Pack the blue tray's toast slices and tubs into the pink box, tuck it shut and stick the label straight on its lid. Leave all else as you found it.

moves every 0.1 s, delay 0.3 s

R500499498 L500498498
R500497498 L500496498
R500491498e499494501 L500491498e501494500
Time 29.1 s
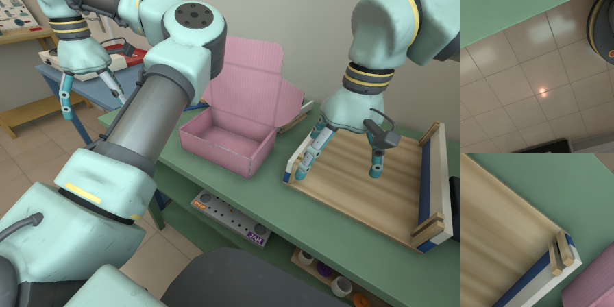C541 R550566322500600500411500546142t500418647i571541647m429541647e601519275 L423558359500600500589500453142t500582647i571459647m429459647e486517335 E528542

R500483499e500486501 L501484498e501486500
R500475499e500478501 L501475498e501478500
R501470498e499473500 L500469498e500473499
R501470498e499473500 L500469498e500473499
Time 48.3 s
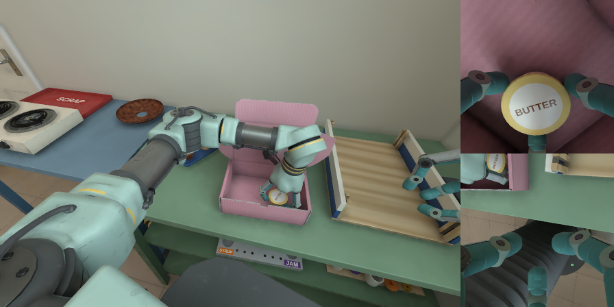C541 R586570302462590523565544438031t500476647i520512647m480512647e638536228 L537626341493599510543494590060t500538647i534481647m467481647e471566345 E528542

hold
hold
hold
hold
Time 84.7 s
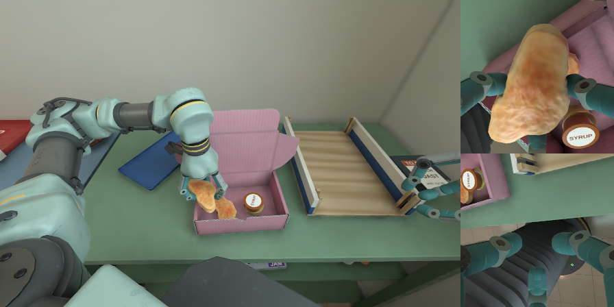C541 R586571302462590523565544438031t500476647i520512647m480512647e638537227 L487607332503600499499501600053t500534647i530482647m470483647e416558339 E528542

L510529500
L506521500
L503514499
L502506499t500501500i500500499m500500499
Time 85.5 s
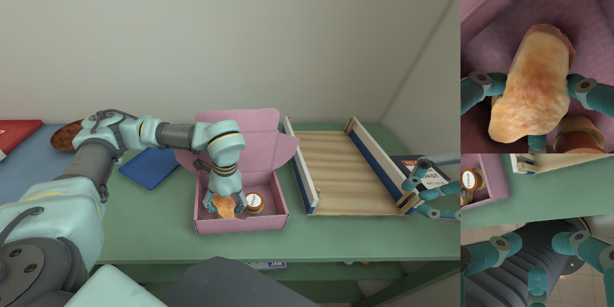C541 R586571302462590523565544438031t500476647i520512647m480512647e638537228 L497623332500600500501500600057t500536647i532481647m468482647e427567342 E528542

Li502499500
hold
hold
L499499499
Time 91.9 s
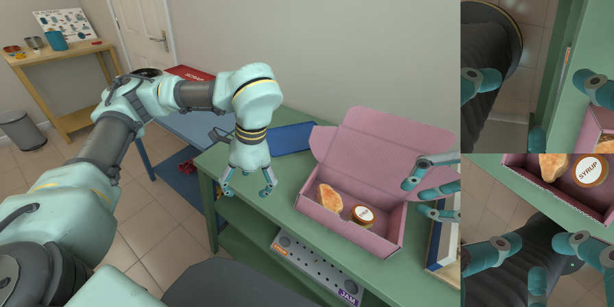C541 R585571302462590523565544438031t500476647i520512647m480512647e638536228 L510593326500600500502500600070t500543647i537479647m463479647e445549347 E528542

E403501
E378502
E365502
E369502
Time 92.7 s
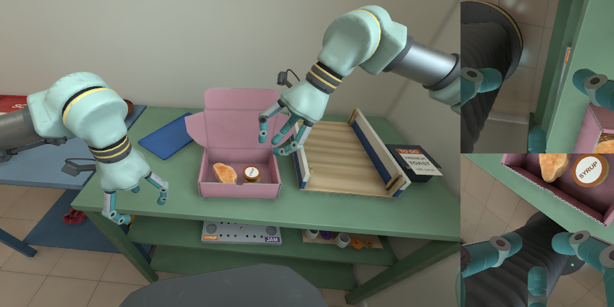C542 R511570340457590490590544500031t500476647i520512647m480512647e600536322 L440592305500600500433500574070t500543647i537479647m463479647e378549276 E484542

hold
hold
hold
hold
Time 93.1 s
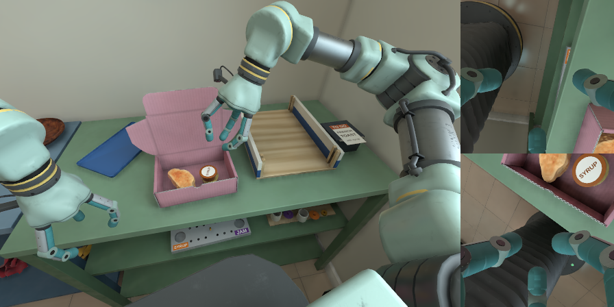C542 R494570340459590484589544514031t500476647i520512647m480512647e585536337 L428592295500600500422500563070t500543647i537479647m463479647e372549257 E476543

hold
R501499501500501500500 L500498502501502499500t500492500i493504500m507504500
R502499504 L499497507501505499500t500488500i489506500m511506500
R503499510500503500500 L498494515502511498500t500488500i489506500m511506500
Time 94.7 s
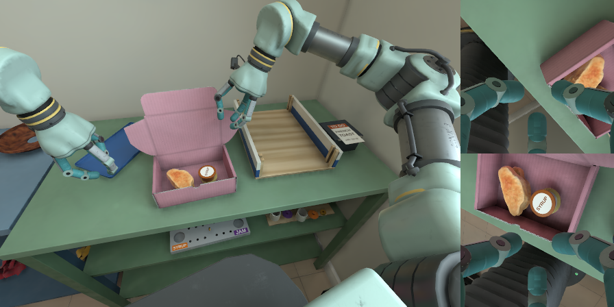C542 R500571366457590494590542492031t500476647i520512647m480512647e585536336 L425582332519597513493488599025t500522646i517490645m483490645e379541265 E475543

R509500530500509501500 L495486544514528499500
R508499529501508501500 L495486544514528499500
R508499528501508501500 L495486542514527500500
R507499525501508500500 L496488538513524500500
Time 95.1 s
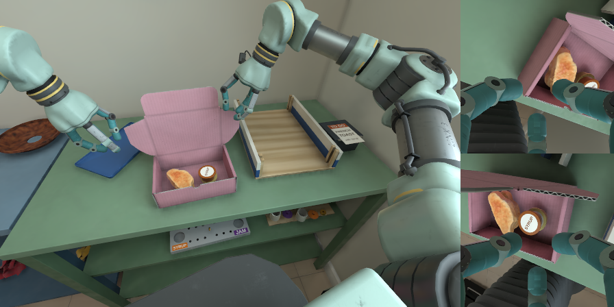C542 R504572377456590499589543482031t500476647i520512647m480512647e584537337 L423577349527594519528473592031t500524647i521488647m480488647e386539272 E475543

R506500521500507500500 L496489531512520500500
R504499514500505500500 L498492522509514500500
R502499508 L498494513507509501500
R501498503 L499497505504505501500
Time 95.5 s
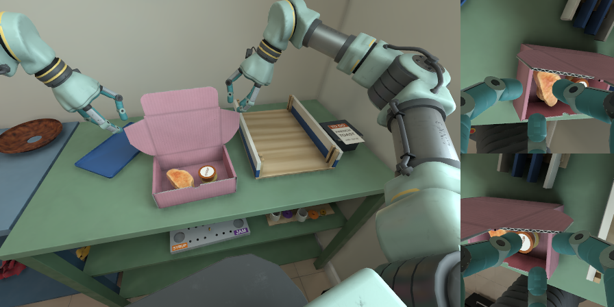C542 R506572388456590503586543474031t500476647i520512647m480512647e582536337 L422573364535591524553460575031t500524647i521488647m480488647e396536280 E475543

hold
hold
hold
R499499498 L500499497
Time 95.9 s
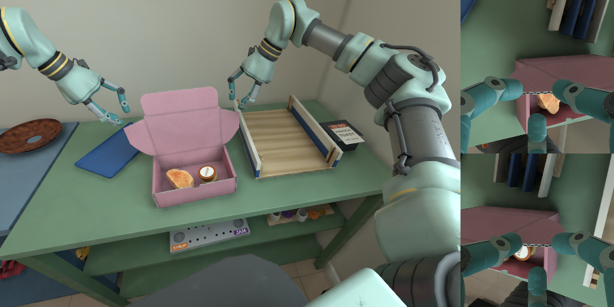C542 R507572390456590504585544472031t500476647i520512647m480512647e581536338 L422572368536590526560456567031t500524647i521488647m480488647e400535283 E475543

hold
R498502498 L501502497
R495507497 L504508498
R492514496 L507515499
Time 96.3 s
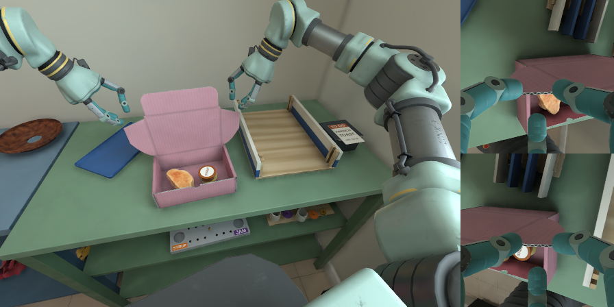C542 R507572390456590504586544472031t500476647i520512647m480512647e581536338 L422572368536590526560456567031t500524647i521488647m480488647e400535283 E475543

R489520496 L510521500
R489522496 L510522501
R490520496 L509520500
R493513496 L507514499
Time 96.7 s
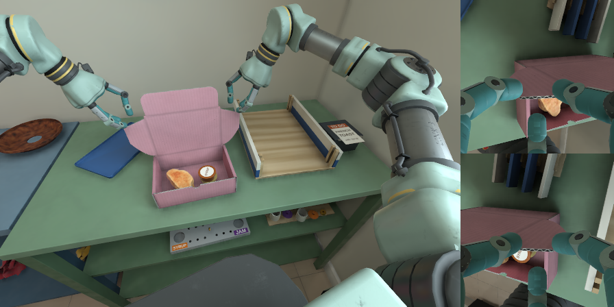C542 R505577390456590504586544472031t500476647i520512647m480512647e580539338 L424577369536590526560456567031t500524647i521488647m480488647e399538283 E475543

R496506497 L504507498
hold
hold
Rt500505500i496497500m504497500 Lt500495500i495502500m505503500
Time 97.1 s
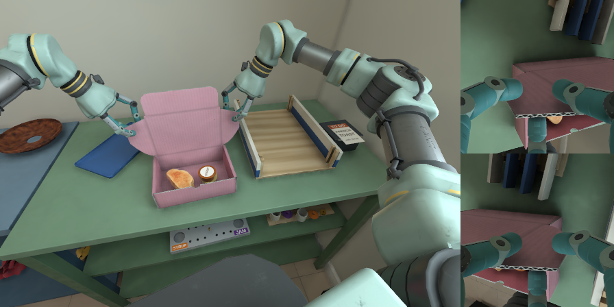C542 R502583389456590504586543472031t500476647i520512647m480512647e580542339 L427583369536590526560456567031t500524647i521488647m480488647e399542283 E475543

hold
Rt500505500i495497500m505497500 Lt500495500i495503500m505503500
Rt500505500i495497500m505497500 Lt500495500i495503500m505503500
Rt500505500i495498500m505497500 Lt500495500i495503500m505503500
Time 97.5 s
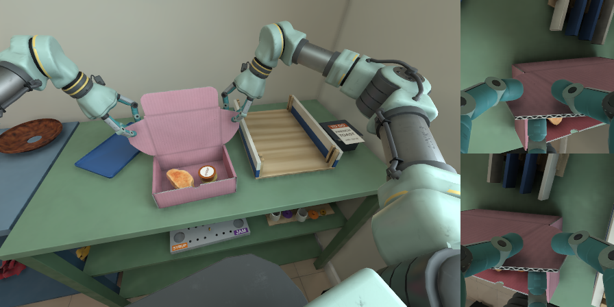C542 R502583389456590504586544472025t500480647i518510647m482510647e580542339 L427583369536590526560456567025t500520647i518490647m483490647e399542284 E475543

Rt500505500i495497500m505497500 Lt500495500i495503500m505503500
Rt500505500i495497500m505497500 Lt500495500i495503500m505503500
Rt500505500i495497500m505497500 Lt500495500i495503499m506503499
Rt500505500i495497500m505497500 Lt500495500i495503499m506504499
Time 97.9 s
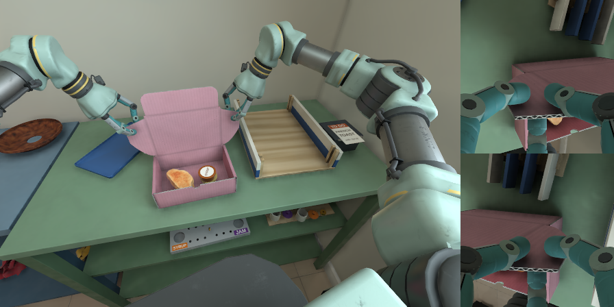C542 R502583389456590504586544472013t500485647i513507647m487507647e579542339 L427583369536590526560456567013t500514647i512493647m488493647e399542284 E475543

Rt500506499i494497499m501500499 Lt500495500i495503500m501501499
Rt500506499i499500499 Lt500494500i495503500
Rt500502499i496498498m505498498 Lt500496498i496502498m507504497
Rt500507496i489494494m513492494 Lt500491494i489506491m516509491
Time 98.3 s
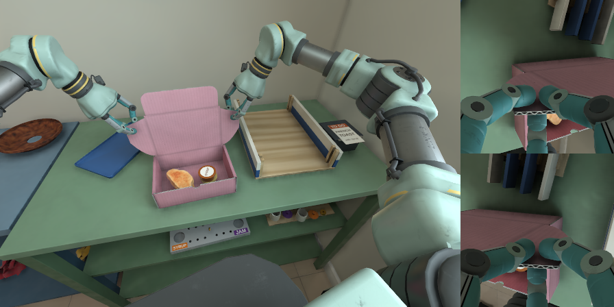C542 R502583389456590504585544472005t500490647i509504648m490506648e579542339 L427583369536590526560456567005t500510647i509496647m490494648e399542284 E475543

Rt500513492i482490488m521488488 Lt500486490i482510485m523513485
Rt500517489i478488483m525486482 Lt500484490i479511484m524514483
hold
R500498497499502500500t500516490m524487483 L500498496499498499500
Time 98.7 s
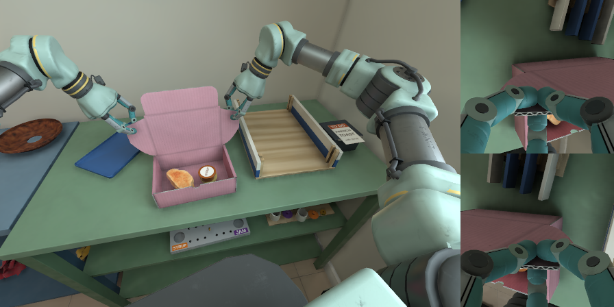C542 R502583389456590504586544472001t500492647i506503647m491505648e579542339 L427583369536590526560456567000t500507646i506497646m491495647e400542284 E475543

R500498495497505501500i479489485 L500498495498495497500i481510486
R500498493494510502500 L501499493496490495500
R500499491491514502500 L502499491493486494500
R500500490489517502500 L504500490491483493500
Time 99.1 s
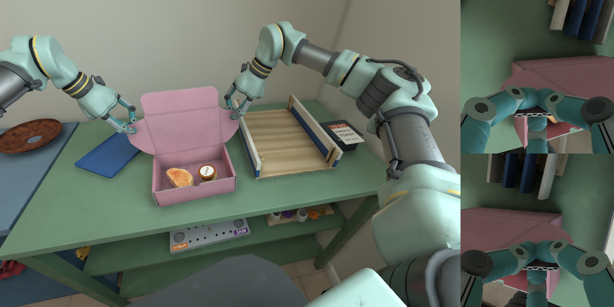C542 R502583389456590504585543469000t500493646i506502646m491505647e580542339 L427583369536589526558456569000t500507646i506498645m491495647e399543284 E475543

R500500489488519502500 L504500489491482492500
R499500488488519503500m522486484 L505500489491481491500i480509486m522515484
R499499488488519503500i478490485 L506499489491481491500m521515484
R497499489487518503500m521485484 L507499491490482491500e501511501
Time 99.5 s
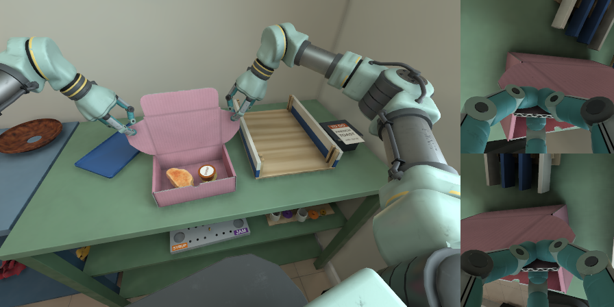C542 R503584386454589501575540448000t500493646i507502646m492506647e582544338 L428583366539589525540460583000t500507646i507498646m493494647e397544282 E475543

R496499490487518502500 L508499492489482491500i479508486m520516484e504509504
R494499490486518502500i477492484 L509500493489482491500
R493500490486518502500i478491485m520484484 L511500494489482491500
R492500490486517502500 L511500494489483491500i479509486m520517484
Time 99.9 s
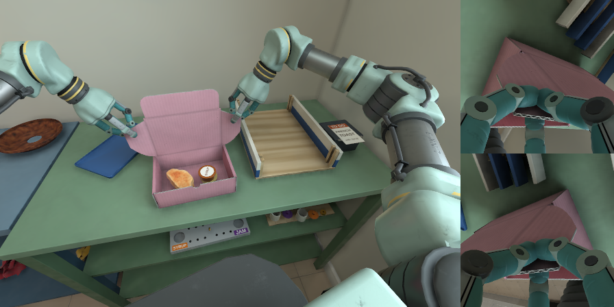C542 R503584383451587499559532426000t500493646i507501646m493506647e584545338 L429584364542587524515468593000t500506645i508499646m494493647e395547281 E475543

R492501490486517502500 L511501495489483491500
R492501491486517502500 L511501495489483491500
R492501491486518502500m521484483 L511502496489482491500
R492502492486518502500m522484483 L511502496489482491500
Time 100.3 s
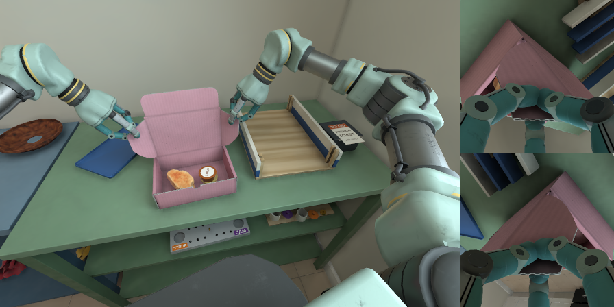C542 R501584381449586496540519411000t500493646i507500646m493506647e584547338 L431584362546586522490480598000t500506645i508499646m493493647e394549281 E475543

R492502492486518502500 L511503496489482492500
R492503491487518501500t500515491 L512503496489482492500
R492503491487518501500 L512503496489482492500m522518482
R491503491487518501500m523482482 L512503497489482492500m522519482
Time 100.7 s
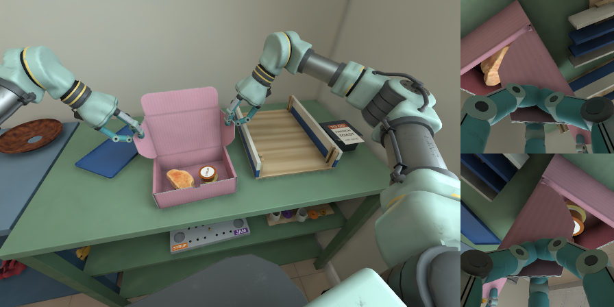C542 R500584379446584494518505402001t500493645i507500646m492507648e585548338 L434584362549584522466495594001t500506645i507499645m492492648e394551280 E475543

R491503492486518501500 L512503497489482492500
R491503491487518501500m523482481 L512504496489482492500
R492504490487518501500m524484481 L513504495489483493500
R493506486490517502500 L513506491492484493500
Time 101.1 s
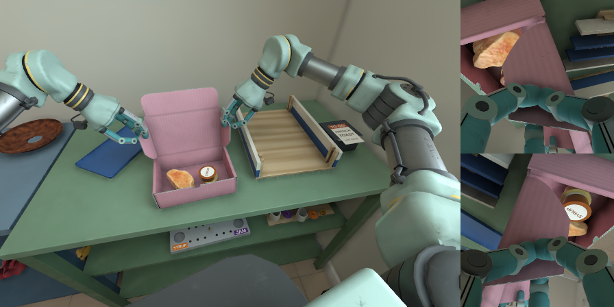C542 R498584377444583494494489401002t500492646i507500646m491507649e585550338 L436584361551583523445511583002t500507646i507500645m492492648e393554280 E475543

R495509480493516503500 L515510484495485494500m524517481
R498514474498512504500m525483481 L515515478501488495500
R500518472504508505500e525514486 L514519475506492497500
R501517476507503505500e522511487 L511517478508497499500
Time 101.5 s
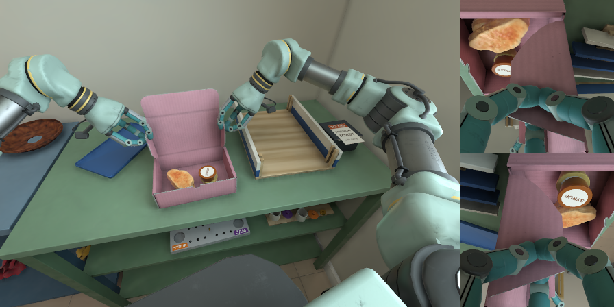C542 R496586373442581497472477407002t500493645i507500646m490509649e588552336 L439586358552581527429523567002t500507646i507500645m491491649e390558277 E475543

R500511485 L507512486506500499500
hold
hold
R497501498
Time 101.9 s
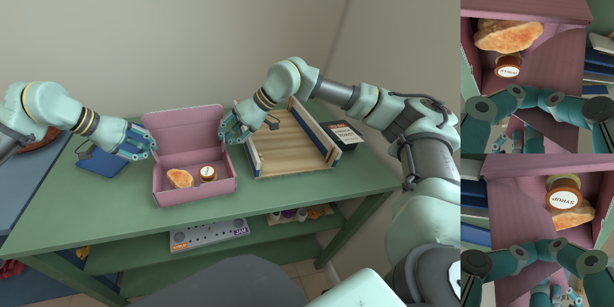C542 R497590366438578507466481408002t500493645i507501646m491509649e596555332 L442590352550578537424518563002t500507645i506499645m491491649e384567270 E475543

hold
R499506494503498502500 L504506495503502500500
R501513487509497503500 L505513488509503502500
R504518482515495503500 L506518483514505504500
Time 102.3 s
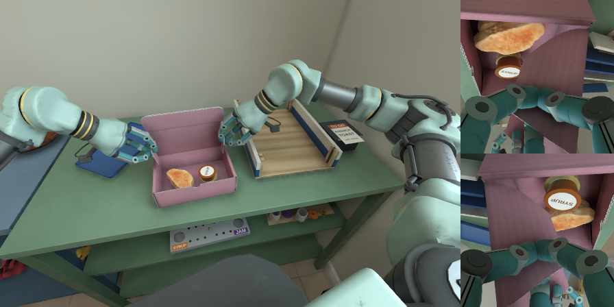C542 R497590366438578507466481408002t500493645i507501646m491509649e597555332 L443590351550578538424518563002t500507645i506499645m491491649e383568269 E475543

R504517483518492502500 L504518483517508507500
R504515486519490501500 L502516486517511508500
R504513489519488500500 L501514488517512509500
R504512490518488500500 L501513489516512509500
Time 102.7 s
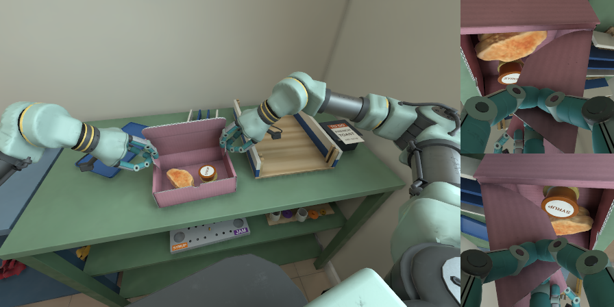C542 R499595362435575517470495405002t500493645i506501646m491509649e602558328 L443595347548574547426505567002t500507645i506499645m491490649e380574263 E475543

R504509492516490500500 L501510491514510508500
R502506493511492500500 L501507493509508506500t500487493i483507489m522516483
R500503495506495500500 L501504495505505503500t500498497i495500495m510509490
Lt500511500i509492500m496500496
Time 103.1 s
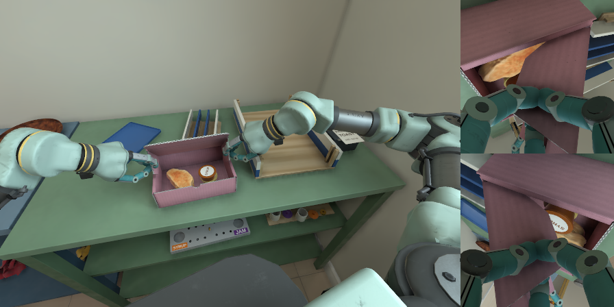C542 R501599359433570525482517403002t500493645i506501645m490509649e607560323 L443599344545570556435482574002t500507645i506499645m490491649e377579256 E475543

L501501498501502500500t500515501i514490502m491497498
Lt500517503i513490503m490496499
Lt500509502i510491503
L499499499500501501500t500502500i505496501m497499500
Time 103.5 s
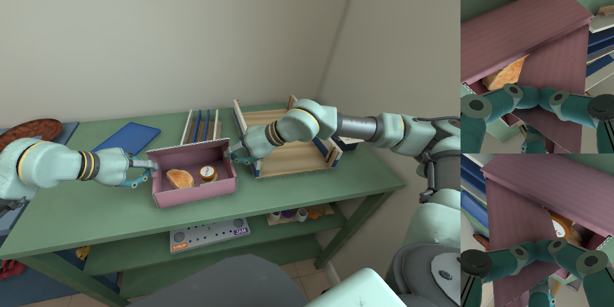C542 R501600359432569527485522404002t500493645i506501645m490508649e608560322 L443600343545568557439477576014t500516645i512495644m486491646e376580255 E475543

Lt500499500i501499500
L499498498501501501500i499501500
L500497497
L500494493
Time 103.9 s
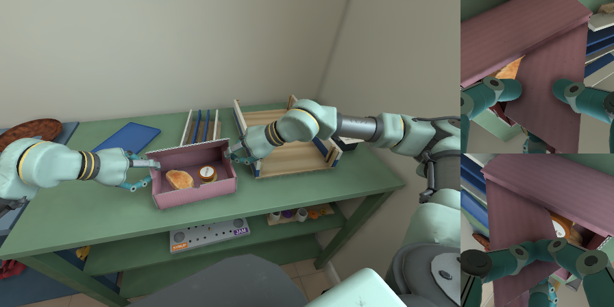C542 R501600358432569526485522404002t500493645i506500645m490508649e608560322 L443600343546569557440477577032t500524647i521487647m479488646e376580255 E475543

L501489488
L497485483499500499500
L490484481496500499500
L480486481492500498500
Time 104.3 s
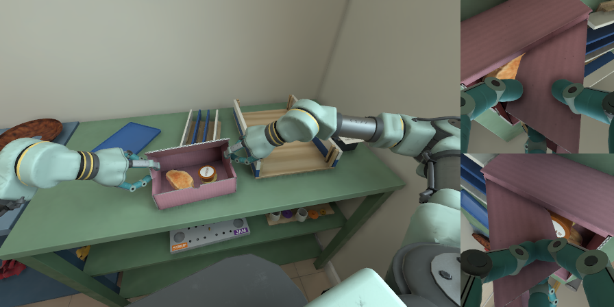C542 R501600358432569526485522404002t500493645i506500645m490508649e608560322 L443599341546568557440476577030t500523647i520488647m480488646e375579254 E475543

L471488482489500497500
L470483486486500495500t500491500i493504500m507504500
L478472490484499494500t500498499i498501499m502501499
L489459494482499494500t500492497i490506496m510505496
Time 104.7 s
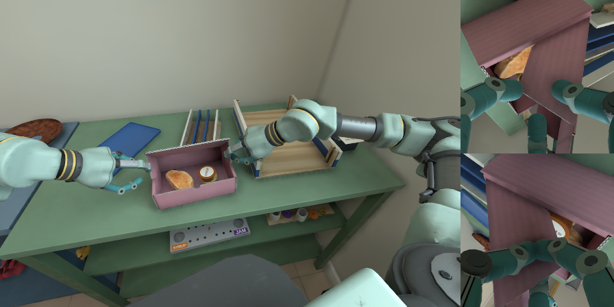C542 R501600359432569526485522404002t500493645i506500645m490508649e608560322 L437594335547572551440483578030t500523647i520488647m480488646e371574250 E475543

L498451497480500494500t500495500i496503500m504502500
L504449500479500494500t500497501i498501501m502501501
L510450502479499493500t500498501i499500502m500501502
L519459504480499494500i499500500m500501500
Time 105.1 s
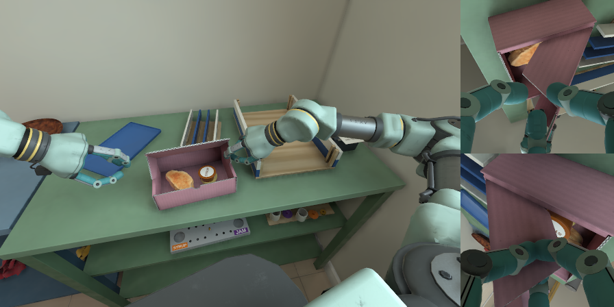C542 R501600358432569526485522404002t500493645i506500645m490508649e608560323 L432582332552577536439505579014t500515645i513493645m487492645e371563253 E475543

L532473507481499494500t500493496i491505495m509505495
L542485510483500495500t500499500i498501500m502501500
L548493512485500495500t500496499i495503498m505503498
L548497512488500496500t500493496i490506494m510505494
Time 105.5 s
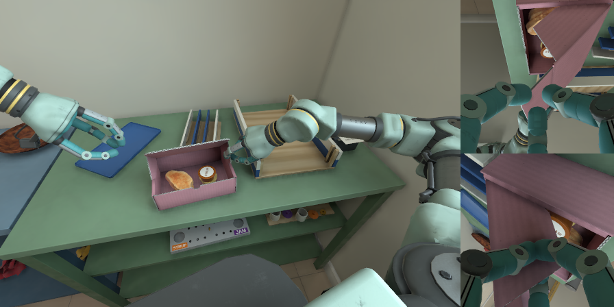C542 R501600358432569526485522404002t500493645i506500645m490508649e608560323 L438567333559579516439530574009t500512646i511494645m488494645e378550265 E475543

L546502511492499497500t500502502i502499502m499499502
L539505509t500504502
L530506506
L519504503m498499501
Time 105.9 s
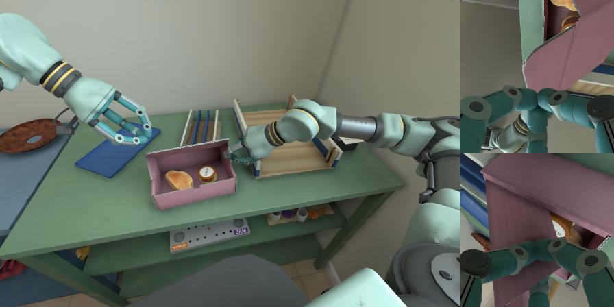C542 R501600358432569526485522404002t500493645i506500645m490508649e608560322 L455566338563578503441545567000t500509644i506496644m493496643e390547277 E475543

L509502501
hold
hold
hold
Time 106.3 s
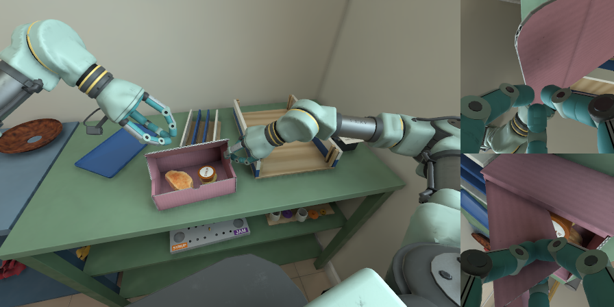C542 R501600358432569526485522404002t500493645i506500645m490508649e608560322 L464568340563577502441546567008t500512646i510494647m490494647e395549281 E475543

hold
hold
L498499498
hold
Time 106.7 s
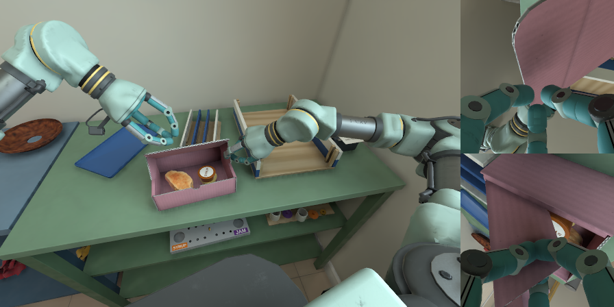C542 R501600358432569526485522404002t500493645i506500645m490508649e608560322 L464568340563577503441546567008t500512646i510494647m489494647e395549281 E475543

hold
hold
L501501493501499500500
L502503488502498501500
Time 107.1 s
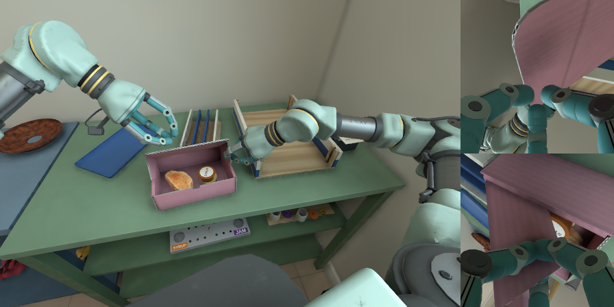C542 R501600358432569526485522404002t500493645i506500645m490508649e608560322 L464568340563577503441546567008t500512646i510494647m489494647e395549281 E475543

L502507485502497501500
L502509486e494515495
L501509490
Ri479492486 L501506494
